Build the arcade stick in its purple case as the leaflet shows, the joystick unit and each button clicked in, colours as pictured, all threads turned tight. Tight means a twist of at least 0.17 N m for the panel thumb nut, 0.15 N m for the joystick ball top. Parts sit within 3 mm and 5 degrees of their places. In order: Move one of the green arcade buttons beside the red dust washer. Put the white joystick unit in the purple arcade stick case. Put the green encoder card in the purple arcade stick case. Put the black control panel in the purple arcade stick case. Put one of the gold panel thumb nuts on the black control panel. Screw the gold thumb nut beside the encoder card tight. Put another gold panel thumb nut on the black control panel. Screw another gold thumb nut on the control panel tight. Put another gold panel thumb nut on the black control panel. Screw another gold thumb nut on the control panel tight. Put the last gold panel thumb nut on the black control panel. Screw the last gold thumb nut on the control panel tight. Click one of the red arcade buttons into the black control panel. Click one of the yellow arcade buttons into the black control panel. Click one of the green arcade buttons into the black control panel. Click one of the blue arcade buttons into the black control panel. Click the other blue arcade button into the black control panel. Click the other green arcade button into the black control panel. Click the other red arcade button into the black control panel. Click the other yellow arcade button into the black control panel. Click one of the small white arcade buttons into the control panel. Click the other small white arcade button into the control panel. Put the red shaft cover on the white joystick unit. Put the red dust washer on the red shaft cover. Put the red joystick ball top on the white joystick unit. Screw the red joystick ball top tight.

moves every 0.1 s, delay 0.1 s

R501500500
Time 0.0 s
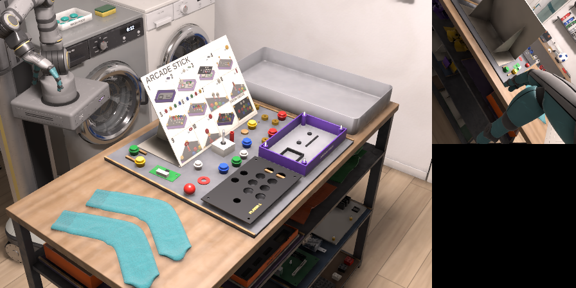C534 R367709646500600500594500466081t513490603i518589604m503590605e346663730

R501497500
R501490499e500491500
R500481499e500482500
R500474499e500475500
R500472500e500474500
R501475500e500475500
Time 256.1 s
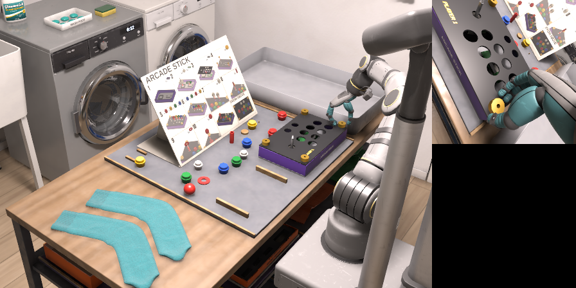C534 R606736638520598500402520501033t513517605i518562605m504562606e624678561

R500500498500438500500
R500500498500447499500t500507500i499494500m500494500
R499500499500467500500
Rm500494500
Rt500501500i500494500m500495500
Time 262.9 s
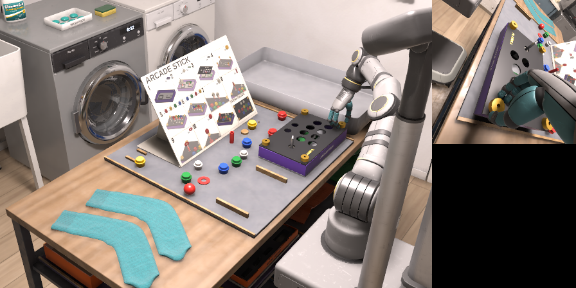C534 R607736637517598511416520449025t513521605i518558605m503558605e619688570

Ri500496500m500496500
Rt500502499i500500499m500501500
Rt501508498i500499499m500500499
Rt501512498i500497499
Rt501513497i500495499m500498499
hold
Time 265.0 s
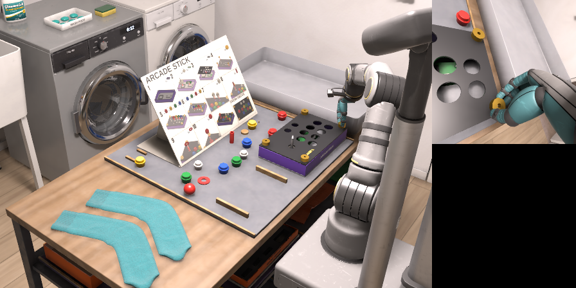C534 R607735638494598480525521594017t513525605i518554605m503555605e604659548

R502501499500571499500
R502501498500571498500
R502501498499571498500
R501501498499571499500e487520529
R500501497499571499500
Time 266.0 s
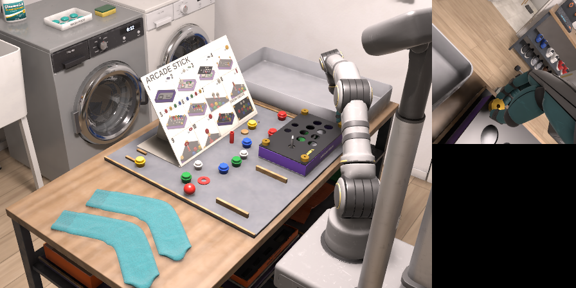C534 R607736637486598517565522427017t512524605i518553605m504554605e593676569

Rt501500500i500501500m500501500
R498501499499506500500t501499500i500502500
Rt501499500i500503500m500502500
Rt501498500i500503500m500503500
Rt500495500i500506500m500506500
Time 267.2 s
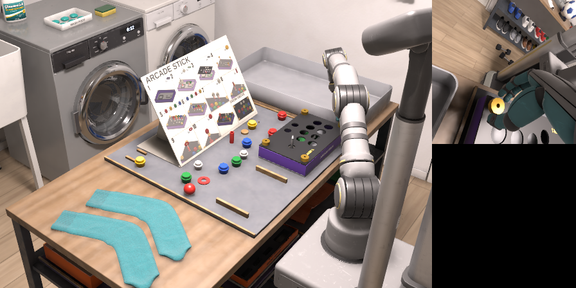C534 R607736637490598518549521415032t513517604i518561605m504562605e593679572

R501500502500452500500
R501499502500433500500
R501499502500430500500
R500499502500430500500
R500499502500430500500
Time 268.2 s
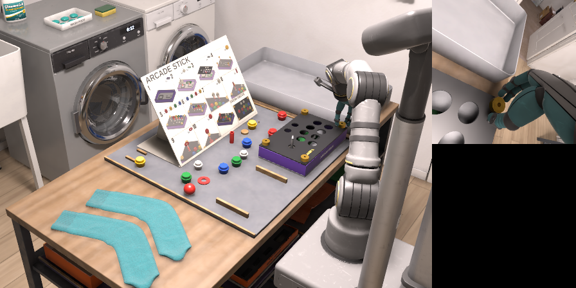C534 R607736638487598483560521577032t513517604i518561605m504562605e599659550

R497500501500429501500
R497500501500430501500e538509499
R498499501500430501500
R498499500500430501500
R498499500500429501500
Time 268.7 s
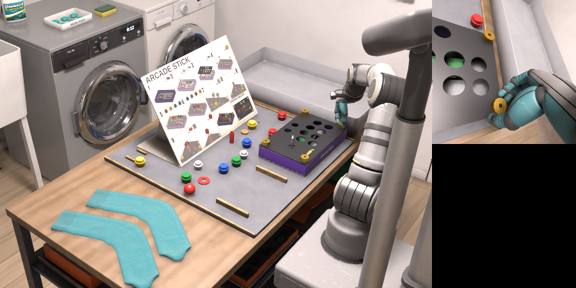C534 R606736638507598479471522593032t513517604i518561605m504562605e615663549

R497500499500429502500
R498500498500429501500
R499500498500429501500
R499500497500429500500
R499501498500430500500
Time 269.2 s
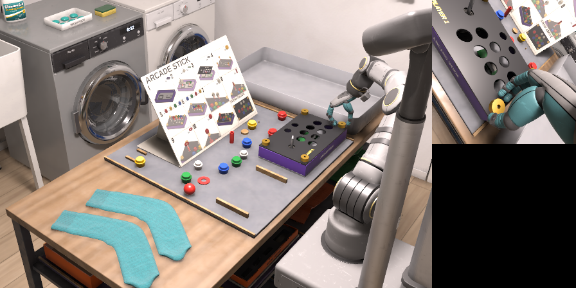C534 R606736638520598497404521517032t513517604i518561605m504562605e623679562

R500501497499434500500t500502500i500498500m500498500
R500500498499454500500t500505500i500496500m500496500
R499500499499476500500i500496500
Rt500504500i500496500m500496500
Rt500499500i500496500m500496500
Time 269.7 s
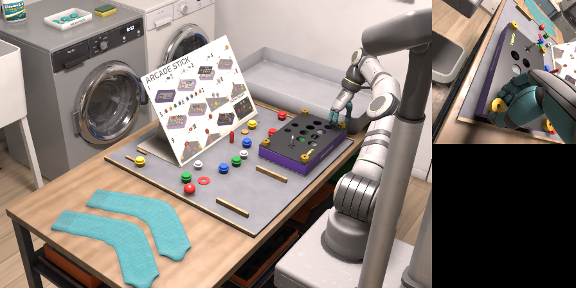C534 R607736637517598511417520448024t513521604i518557605m504558605e618688571

Ri500496500m500496500
Rt500501500i499500500m500501500
Rt500506499i500498499m499500500
R499499500500504499500t500508499
R499499501500524499500t500505499m500499500e512491488
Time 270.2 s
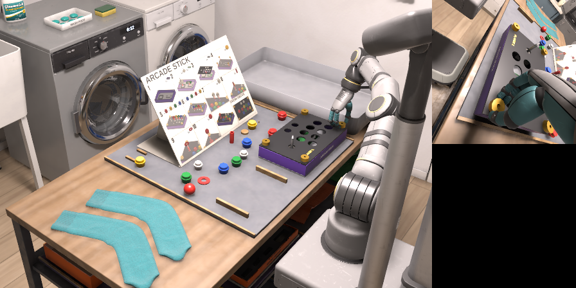C534 R607736637518598510417520449021t513522604i518555605m503556605e618688571

R498499501500547500500t500505499
R499499502501564500500
R499500502501570500500t501505499i499497500m500499500
R499500503500571500500t502506499
R500500503500571501500t502507498i499496499
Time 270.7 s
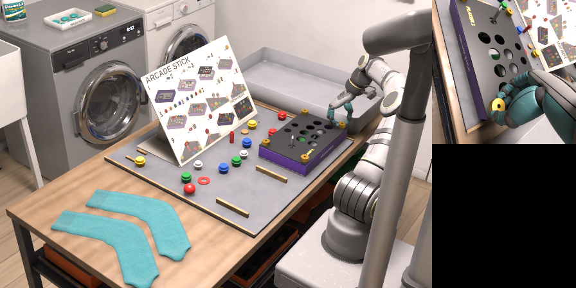C534 R606736638520598493407522531020t512523604i518555605m503555605e624675558

R501500503500571501500t503508498i500495498m500498499
R502501502501571500500t503509498i500495498
R502501501500571500500t503509498i500494498
R502500501500570499500t503509498i499493498e461478488
R502500501500570500500
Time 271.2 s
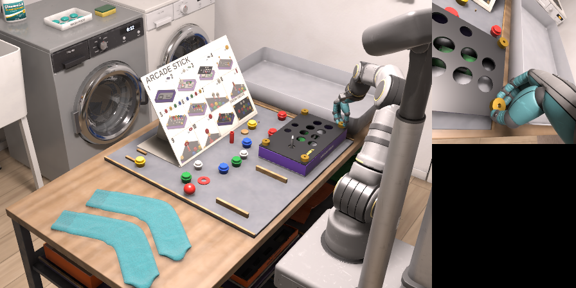C534 R607736638503598479484522596018t512524604i518555605m503554604e610661548

R502500500500570499500
R502500499501571499500
R501500499500571499500
R501500498500571499500
R501500498499571499500e484515525
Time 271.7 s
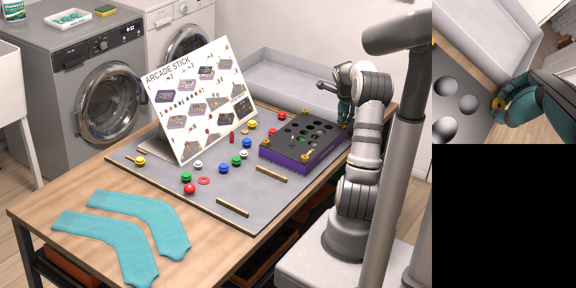C534 R607736638482598488577522560018t513524604i518555605m503554604e597660551

R501500498499571498500
R500501498499571498500
R499501497499571499500
R498501497500571499500t502505499i500495499
R498501498500571499500e501534532
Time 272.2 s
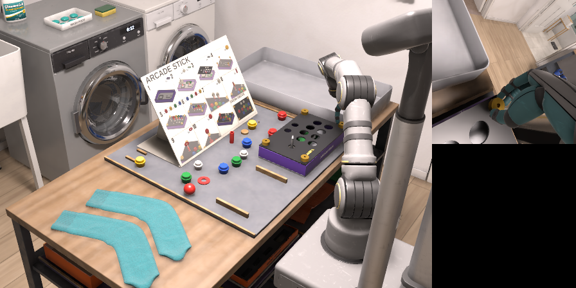C534 R607736637480598509589522459017t513524604i517554605m503553604e592670564

R498501498499566499500t502504499i500497499
R498501499499546500500t501502500i500499500
R499501499499523500500t500500499i500501500m500501500
Rt500499500i500502500m500502500
Rt500499500i500502500m500503500
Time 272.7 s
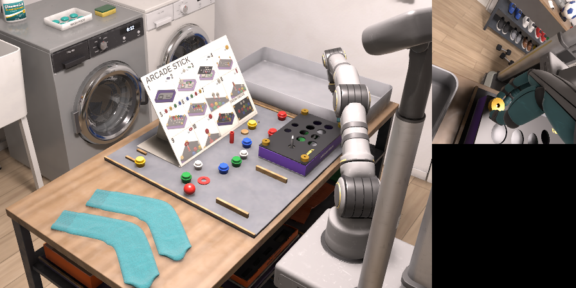C534 R607736637490598518548520415020t513522604i518556605m503554604e593679572

Rt500498500i500503500m500503500
Rt501497500i500503500m500504500
Rt501497500
hold
Ri500502500m500502501
Rt500499500m500502501
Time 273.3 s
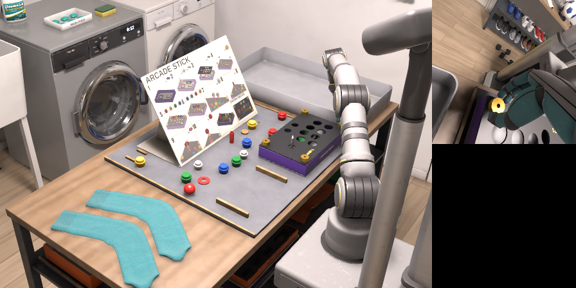C534 R607736637490598518548520415031t513518604i518561605m503561605e594679572

Rm500502501
Ri500501500m500502500
hold
Rm500501500
hold
R499499500500497500500
R500499501500476500500
R501499502500453501500
R501499502500435500500
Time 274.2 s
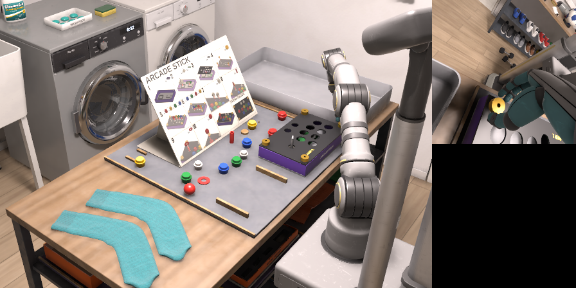C534 R607736637486598515567521429031t513518604i518561605m503562605e593676569

R501499502500429500500
R500499502500428500500
R500499503500428500500e511472467
R499499503500429500500
R498499503500428500500
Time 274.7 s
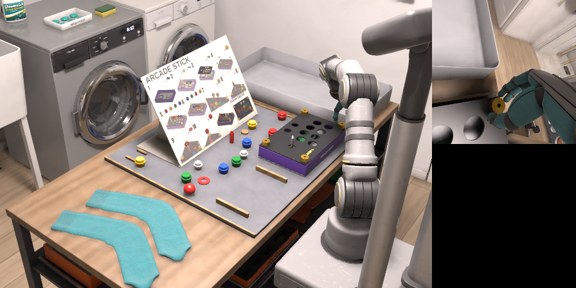C534 R607736638481598492591521537031t513518604i518561605m503562605e595663556

R498499502500428500500
R498499502500428501500
R498499501500429501500
R497499501500429501500e534503493
R497500501501429500500
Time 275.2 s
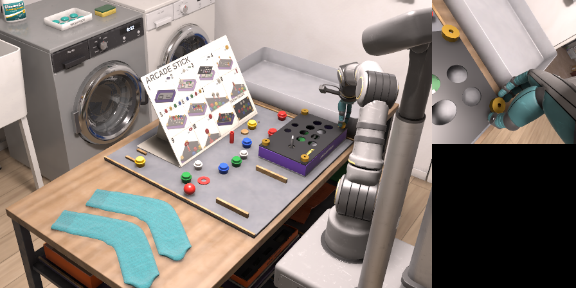C534 R607736638496598479519522596031t513518604i518561605m503562605e604659548

R498500501501428501500
R497500500500428501500
R497499499500428502500
R498499499500428501500
R499499498500428501500e523541530
